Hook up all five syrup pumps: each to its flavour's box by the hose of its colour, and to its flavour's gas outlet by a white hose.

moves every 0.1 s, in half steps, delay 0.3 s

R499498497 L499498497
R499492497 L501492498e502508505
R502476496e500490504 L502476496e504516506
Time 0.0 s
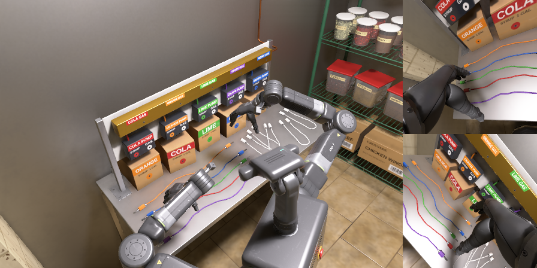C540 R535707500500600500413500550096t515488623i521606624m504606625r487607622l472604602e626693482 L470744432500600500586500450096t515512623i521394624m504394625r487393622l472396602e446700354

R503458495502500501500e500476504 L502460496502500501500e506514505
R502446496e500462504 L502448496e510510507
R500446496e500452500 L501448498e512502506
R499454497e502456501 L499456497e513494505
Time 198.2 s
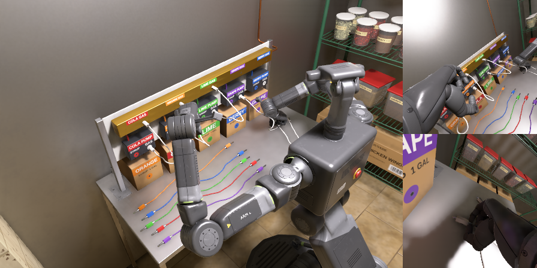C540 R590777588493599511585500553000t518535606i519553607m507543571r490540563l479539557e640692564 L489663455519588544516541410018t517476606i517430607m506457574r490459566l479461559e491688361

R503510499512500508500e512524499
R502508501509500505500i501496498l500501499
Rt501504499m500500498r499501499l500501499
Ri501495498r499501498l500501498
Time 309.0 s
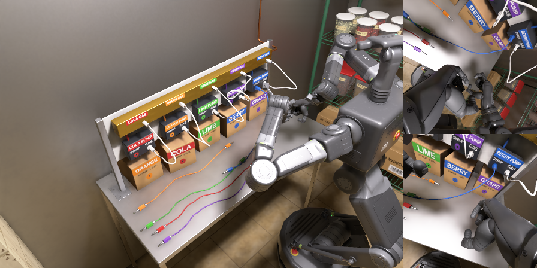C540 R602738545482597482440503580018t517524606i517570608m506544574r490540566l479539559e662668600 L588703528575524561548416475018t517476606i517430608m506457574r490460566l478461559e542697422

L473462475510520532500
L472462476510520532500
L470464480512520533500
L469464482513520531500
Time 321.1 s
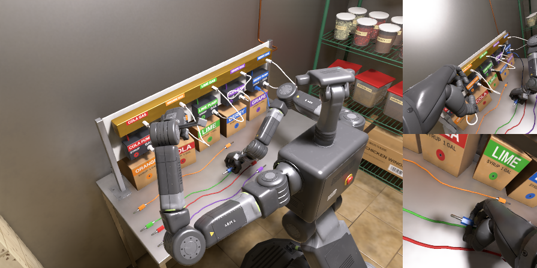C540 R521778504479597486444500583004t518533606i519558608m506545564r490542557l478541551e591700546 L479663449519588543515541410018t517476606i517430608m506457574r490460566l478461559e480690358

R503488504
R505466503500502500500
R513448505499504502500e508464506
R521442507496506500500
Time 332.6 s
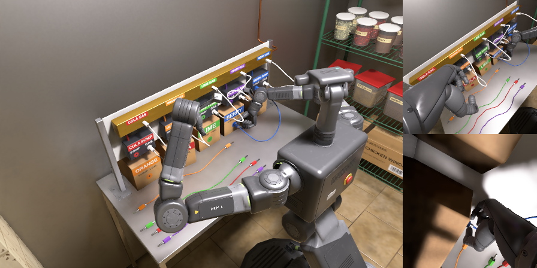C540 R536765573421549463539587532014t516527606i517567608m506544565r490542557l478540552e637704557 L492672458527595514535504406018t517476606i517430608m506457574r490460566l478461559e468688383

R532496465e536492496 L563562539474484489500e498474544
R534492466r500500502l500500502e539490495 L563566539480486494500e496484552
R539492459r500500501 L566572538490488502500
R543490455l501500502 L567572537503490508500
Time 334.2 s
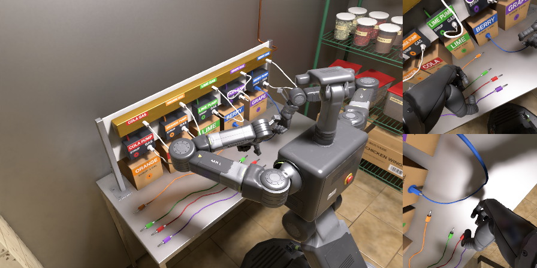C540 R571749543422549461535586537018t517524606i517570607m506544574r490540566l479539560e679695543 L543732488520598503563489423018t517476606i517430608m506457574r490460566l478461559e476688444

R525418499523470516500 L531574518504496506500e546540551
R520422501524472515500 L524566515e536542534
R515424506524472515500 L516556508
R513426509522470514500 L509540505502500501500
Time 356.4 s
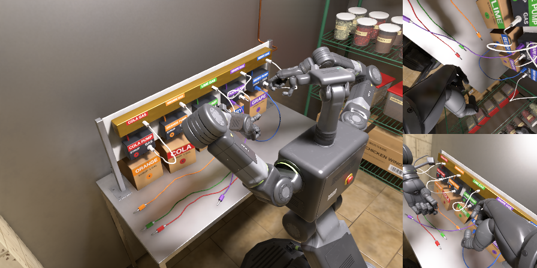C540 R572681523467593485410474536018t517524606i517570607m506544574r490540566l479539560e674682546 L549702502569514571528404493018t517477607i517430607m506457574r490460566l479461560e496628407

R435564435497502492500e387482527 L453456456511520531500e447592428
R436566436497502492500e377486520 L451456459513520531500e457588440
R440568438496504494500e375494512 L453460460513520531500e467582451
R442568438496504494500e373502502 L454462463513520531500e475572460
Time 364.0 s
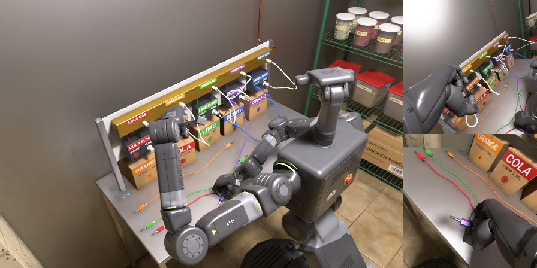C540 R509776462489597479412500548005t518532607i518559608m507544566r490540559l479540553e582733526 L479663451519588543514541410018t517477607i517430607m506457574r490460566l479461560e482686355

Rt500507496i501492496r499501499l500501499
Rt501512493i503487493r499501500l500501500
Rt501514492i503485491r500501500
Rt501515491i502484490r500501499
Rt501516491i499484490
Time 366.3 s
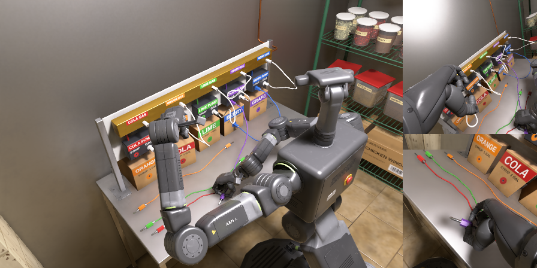C540 R509772462489597479412500548005t517532607i519558608m507545563r490543556l478542551e582732527 L478663451520588543514541410018t517477607i517430607m506457574r490460566l479461560e481686356

R534440531492516494500
R536442534488522492500
R537446537485526490500
R540448541483528489500e516474526
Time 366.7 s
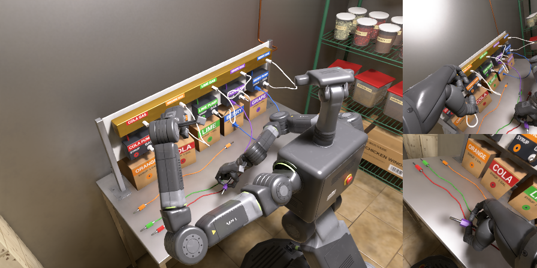C540 R514759466489597478413501550005t517532607i519558608m507545563r490543556l478542551e583726531 L478663451519588543514541410018t517477607i517430607m506457574r490460566l479461560e482686355

R543454543484530487500e517450538
R545456543482530486500e521436542
R545460543481530488500e530436542
R544462545481532488500e538432544
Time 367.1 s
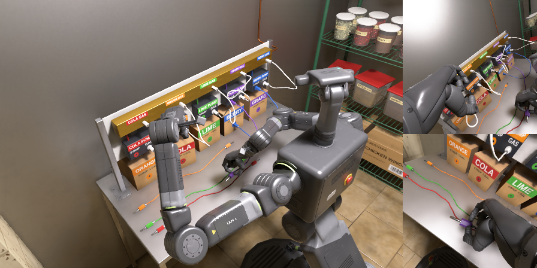C540 R522748473490595470424513564005t518532607i519558609m507545563r490543556l478542550e586723536 L478663451520588543514541410018t517477607i517430607m506457574r490460566l479461560e482686355

R544466545481532488500e543442538
R544472545482532486500e549452536
R546476546482532486500e553458532
R546478546481532488500e556476527
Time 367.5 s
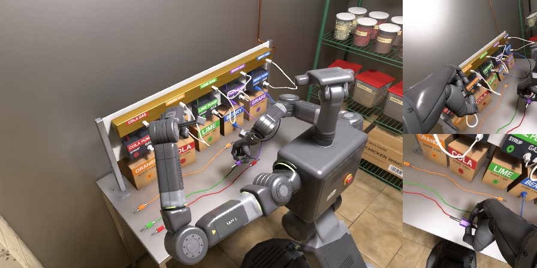C540 R530741481490592461439526575005t518532607i519558609m507545563r490543556l478542550e593710546 L478663451520588543514541410018t517477607i517430607m506457574r490460566l479461560e482686355

R546480546481532488500e558492523
R546484546481532488500
R545486548481532488500
R547490549481532488500
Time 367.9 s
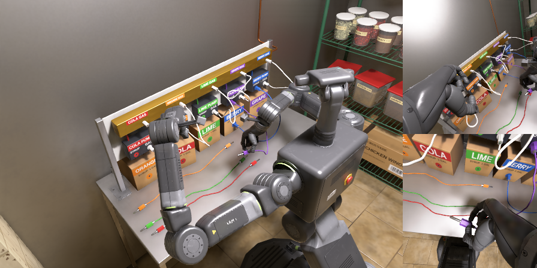C540 R540734491487586451464542583005t518532607i519558609m507545563r490543556l478542550e604702552 L478663451520588543514541410018t517477607i517430607m506457574r490460566l479461560e482686355

R550494551483532494500
R552496552486534502500
R552498552486534506500
R553502554486536506500
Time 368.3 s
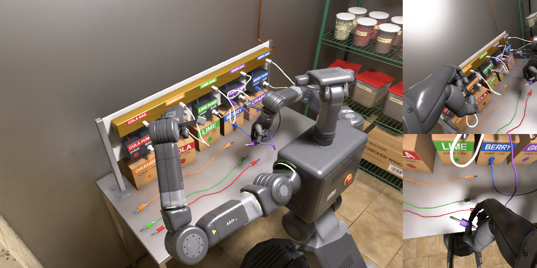C540 R549731500481580443488556582005t518532607i519558609m507545563r490543556l478542550e618702556 L478663451520588543514541410018t517477607i517430607m506457574r490460566l479461560e481686356

R552506556486536506500
R552508556487534504500
R553512559487534504500
R552516561486536506500
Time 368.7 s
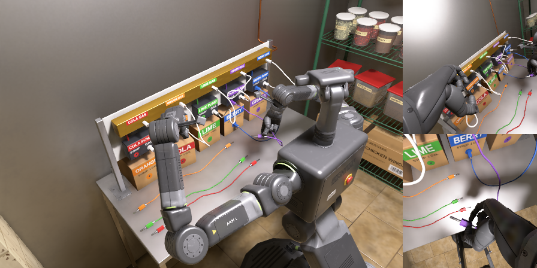C540 R559731511464573441506564576005t518532607i519558609m507545563r490543556l478542550e639704557 L479663451520588543514541410018t517477607i517430607m506457574r490460566l479461560e481686355

R553520563486536506500
R552524565486536506500
R552528569486536506500
R551536576487536504500
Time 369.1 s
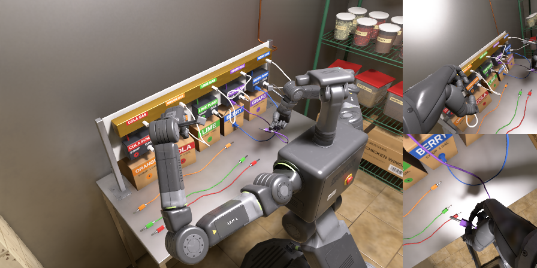C540 R569733524447565446522572565005t518532607i519558609m507545563r490543556l478542550e662704551 L479663451520588543514541410018t517477607i517430607m506457574r490460566l479461560e482686355

R550542582487534504500
R548546586488532505500
R542550589491524504500t503517490
R535552590495514502500
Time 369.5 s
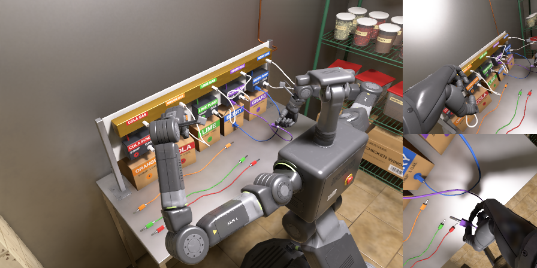C540 R579739538431557455534580550005t518532607i519558609m507545563r490543556l478542550e682700541 L479663451519588543514541410018t517477607i517430607m506457574r490460566l479461560e482686355

R524554589497508501500
R514550586
R505548586
R496542581t501517490i502483490
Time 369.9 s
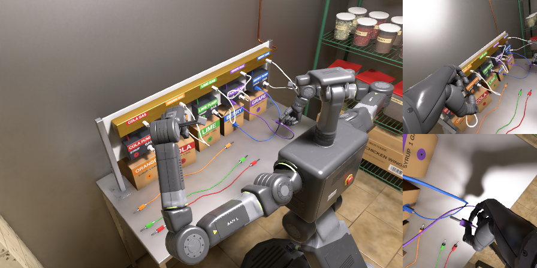C540 R588749557423552464539584538005t518532608i519558609m507545563r490543556l478542550e688697536 L479663451519588543514541410018t517477607i517430607m506457574r490460566l479461560e482686355

R488536575501500498500
R479530572
R471524569
R468516562
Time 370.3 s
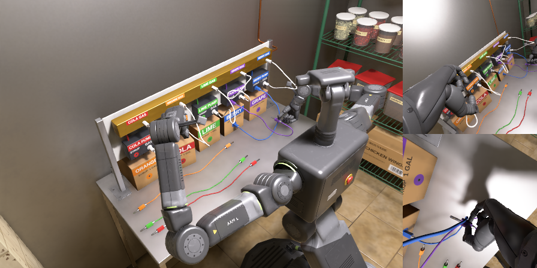C540 R590759575422551465539584537005t518532608i519558609m507545563r490543556l478542550e683703540 L479663451519588543514541410018t517477607i517430607m506457574r490460566l479461560e482686355

R469508552
R472504537
R483500520
R494500508
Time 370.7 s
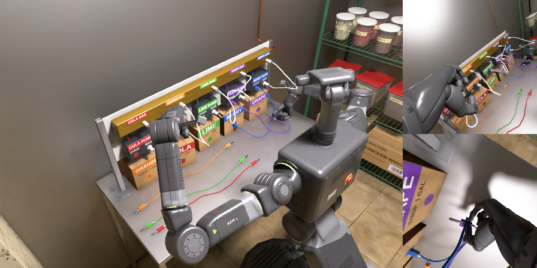C540 R585765589422552464539584537004t517532608i520558609m507545563r490543556l478542550e672710545 L479663451519588543514541410018t517477607i517430607m506457574r490460566l479461560e482686355

hold
hold
hold
hold
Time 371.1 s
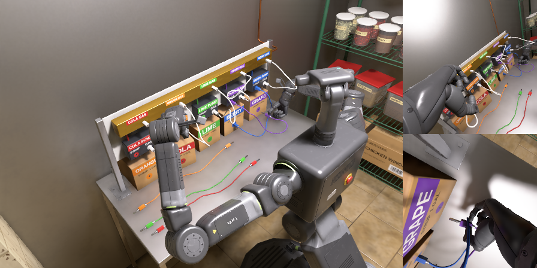C540 R581766594422552465540584537004t517532608i520558609m507545563r490543556l478542550e667713548 L479663451519588543514541410018t517477607i517430607m506457574r490460566l479461560e481686355

hold
R498498499
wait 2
Rt502518490i502483489
hold
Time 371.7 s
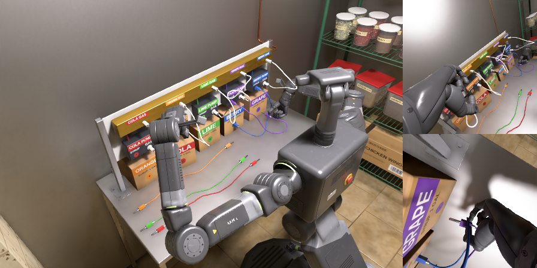C540 R581766594422552465540584537004t517532608i520558609m507545563r490543556l478542550e667713548 L479663451519588543514541410018t517477607i517430607m506457574r490460566l479461560e482686355

hold
hold
R512500486
R525500470
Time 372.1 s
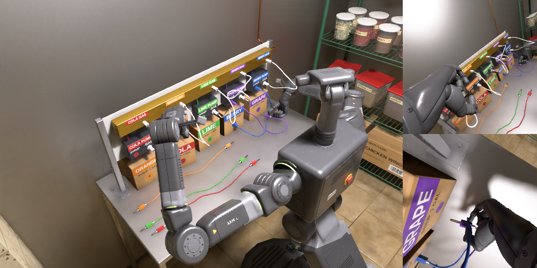C540 R581765594422552465540584537004t517532608i518558610m507545563r490543556l478542550e667713548 L479663451519588543514541410018t517477607i517430607m506457574r490460566l479461560e482686355

R536498456
R544498449
R552498443
R555500441
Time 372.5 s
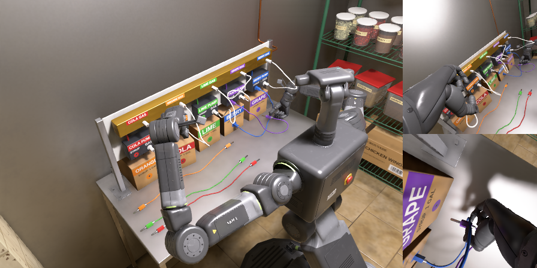C540 R583766591422552465540584537005t517532608i518558610m507545563r490543556l478542550e670712546 L479663451519588543514541410018t517477607i517430607m506457574r490460566l479461560e481686355

R558500440
R560500441
R558498444
R554498451
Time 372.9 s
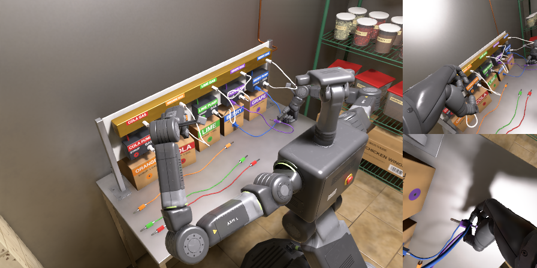C540 R592765581422552465540584537005t517532608i518558610m507545563r490543556l478542550e683705540 L479663451519588543514541410018t517477607i517430607m506457574r490460566l479461560e482686355

R545500465
R532500476
R515500488
hold
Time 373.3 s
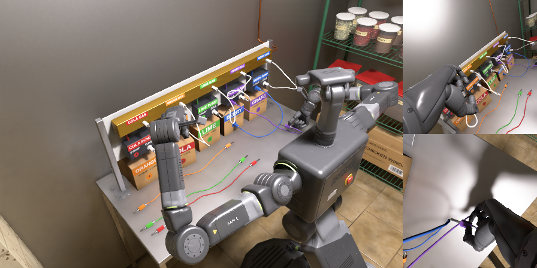C540 R606765568422552465540584537005t517532608i518558610m507545563r490543556l478542550e693693531 L479663451519588543514541410018t517477607i517430607m506457574r490460566l479461560e482686355

R499500502
hold
hold
hold
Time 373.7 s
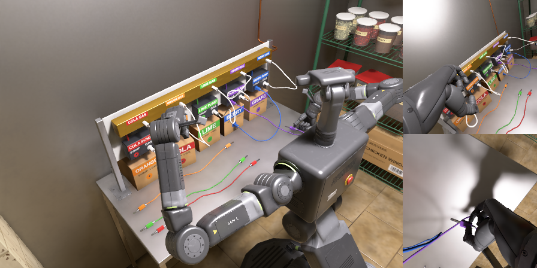C540 R610766564422552465540584537005t517532608i518558610m507545563r490543556l478542550e696688528 L479663451519588543514541410018t517477607i517430607m506457574r490460566l479461560e482686355

R489498517
R478498534500502500500
R466498548501506503500
R459498558503508504500
R453498561504510502500
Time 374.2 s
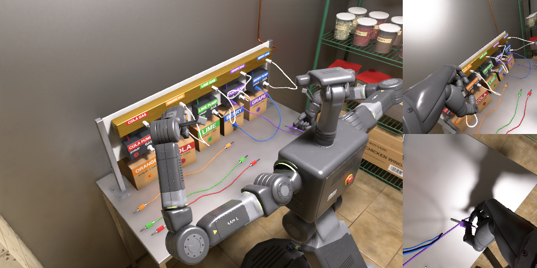C540 R610765565422552465540584537005t517532608i518558610m507545563r490543556l478542550e695689529 L479663451519588543514541410018t517477607i517430607m506457574r490460566l479461560e481686355

R448498561504512502500
R444496561505512503500e458536533
R443496558504514505500
R444496557504514505500
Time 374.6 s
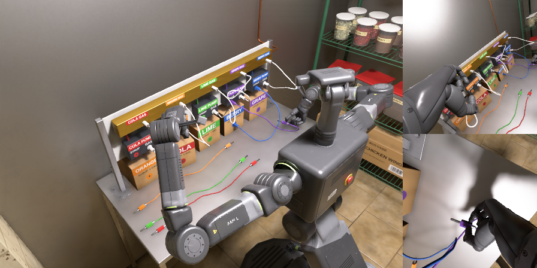C540 R600765578419551471540584536005t517532608i518558610m507545563r490543556l478542550e690698535 L479663451519588543514541410018t517477607i517430607m506457574r490460566l479461560e482686355

R447500551504512502500
R455498540504508502500
R468498526504506502500
R484498514
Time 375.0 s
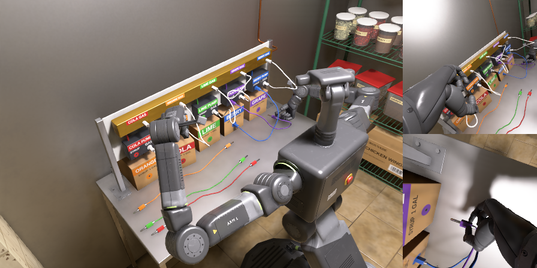C540 R588765591416550480541584535005t517532608i518558610m507545563r490543556l478542550e680706542 L479663451519588543514541410018t517477607i517430607m506457574r490460566l479461560e482686355

hold
hold
hold
hold
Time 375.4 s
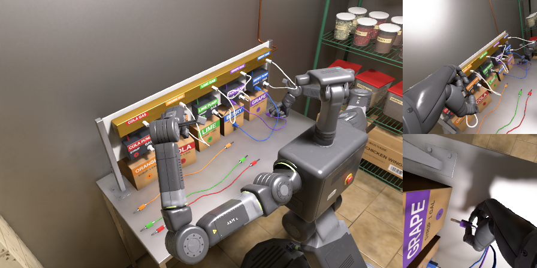C540 R583765596415549483542584535005t517532608i518558610m507545563r490543556l478542550e674710545 L479663451519588543514541410018t517477607i517430607m506457574r490460566l479461560e482686355

R492502507503504504500
R484504514505508507500
R482504518507508508500
R485502517508508506500
R488502514
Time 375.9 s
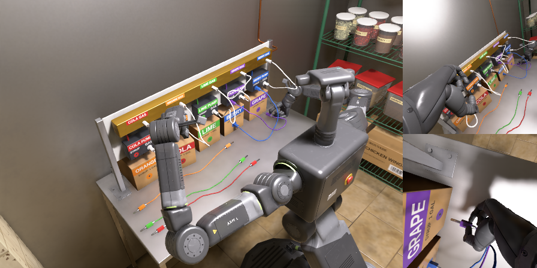C540 R582765596414549485541584535005t517532608i518558610m507545563r490543556l478542550e673710545 L479663451519588543514541410018t517477607i517430607m506457574r490460566l479461560e482686355

R490500511
R493498510500502500500
R492498507
R494500508
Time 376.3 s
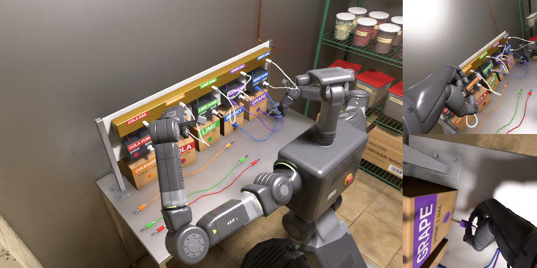C540 R579766600411545491539584537005t517532608i518558610m507545563r490543556l478542550e672712545 L479663451519588543514541410018t517477607i517430607m506457574r490460566l479461560e482686355

R494500508
R495498506
R495498504
hold
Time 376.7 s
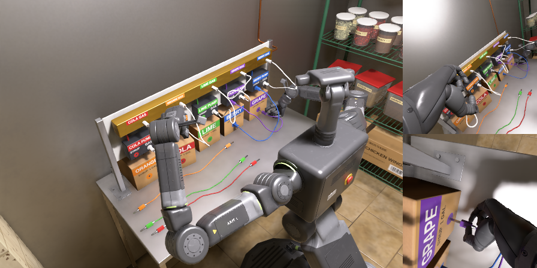C540 R577766602411545492540584536005t517532608i518558610m507545563r490543556l478542550e670713546 L479663451519588543514541410018t517477607i517430607m506457574r490460566l479461560e482686355

R499500502
hold
hold
hold
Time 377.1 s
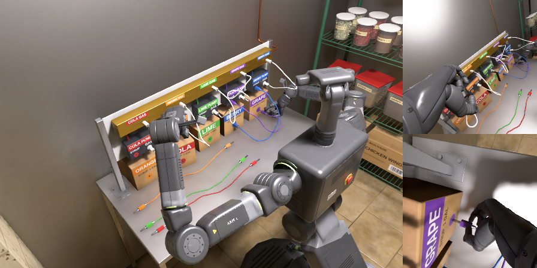C540 R576766603411545492540584536005t517532608i518558610m507545563r490543556l478542550e669713547 L479663451519588543514541410018t517477607i517430607m506457574r490460566l479461560e482686355

R495498504
R492498507
R491498509
R493498510
R490498511
R487498511
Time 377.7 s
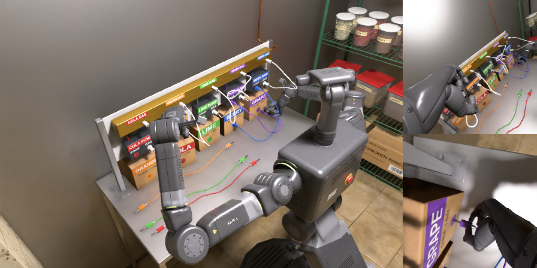C540 R575766604411545492540584536005t517532608i518558610m507545563r490543556l478542550e667713547 L479663451519588543514541410018t517477607i517430607m506457574r490460566l479461560e482686355

hold
hold
hold
hold
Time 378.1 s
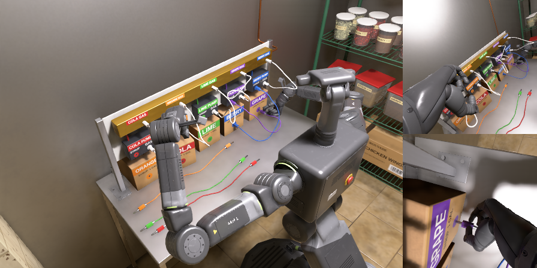C540 R574766605411545492540584536004t516532608i518558610m507545563r490543556l478542550e665714548 L479663451519588543514541410018t517477607i517430607m506457574r490460566l479461560e482686355

Rt503517490
Rt502509496i502491496
Rt500499500i500499500
Ri500501500
Rt500498500i500502500
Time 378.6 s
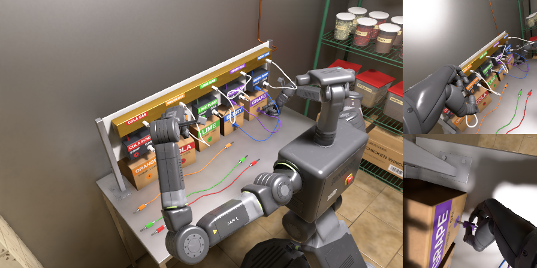C540 R574766605411545492540584536004t516532608i518558610m507545563r490543556l478542550e665714548 L479663451519588543514541410018t517477607i517430607m506457574r490460566l479461560e482686355

Rt500497500i500503500
R500498500t500496500i499504500
Rt500492500i499510498m500499504r500499502l500499501
Rt500495499i499508498m500498507r500498506l501498505
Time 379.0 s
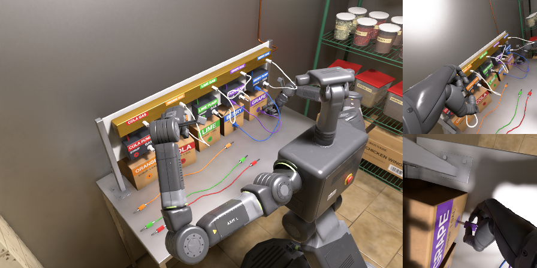C540 R574766606411545492540584536006t516531608i518559610m507545563r490543556l478542550e665714548 L479663451519588543514541410018t517477607i517430607m506457574r490460566l479461560e482686355

Rt500499499m500498508r500499505l501499504
Rm500500506r500499503l501499506
Rm500501504r500500502
Ri500499500r500500502l501499504
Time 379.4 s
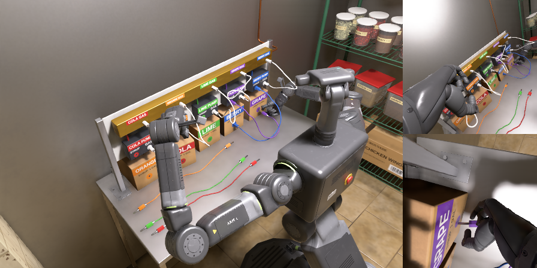C540 R574765606411545492540584536016t517525608i517567609m507544565r490542557l478541551e665714548 L479663451519588543514541410018t517477607i517430607m506457574r490460566l479461560e482686355

R501500498498496499500r500500502l500500502
R499500497497490496500r500500502
R499498497496488495500r500500502l500500501
R498498495494486495500r500500502
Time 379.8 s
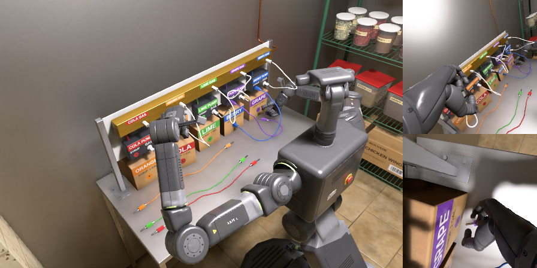C540 R574765606411545492540584536016t517525607i517569608m507544573r490541562l479539558e665714548 L479663451519588543514541410018t517477607i517430607m506457574r490460566l479461560e482686355

R500498496492484494500
R499498497493484492500m500500501r500499501
R497500496495484493500
R497500496494486495500
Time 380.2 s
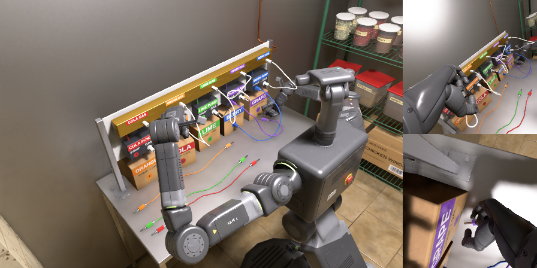C540 R574766605414548483539584537016t517525607i517568608m507544574r490541565l478539560e663715549 L479663451519588543514541410018t517477607i517430607m506457574r490460566l479461560e482686355

R498500495494486495500
R498498495494488495500
R500498496496492495500
R499498497498496499500
